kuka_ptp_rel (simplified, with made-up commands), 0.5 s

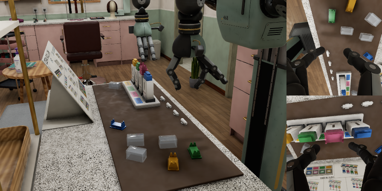R joints 122 35 -116 117 -71 20 81, 469 -162 968, -1 1 -100, 3 100 1, 59, tips 0 -39 144, 23 97 133, 0 37 146, -23 98 133. L joints 134 49 -131 121 -72 21 -35, 453 280 976, -1 0 -100, 98 -18 -1, 38, tips 0 29 145, 23 -102 130, 0 -27 147, -23 -100 132. Torso joints 685. Base. Camera 765 953 1231, -24 -90 -37, -96 26 -3

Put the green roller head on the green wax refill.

R: PTP_REL {A1 0.47, A2 0.17, A3 0.34, A4 0.07, A5 -0.44, A6 0.56, A7 -0.09}
R: GRIP(58.6)
R: SET_index({index_x 0.0, index_y 1.0, index_z -1.0})
R: SET_ring({ring_x 0.0, ring_y 1.0, ring_z -1.1})
L: GRIP(37.6)
SET_base({forward 0.0, left -0.5, turn_left -0.02})
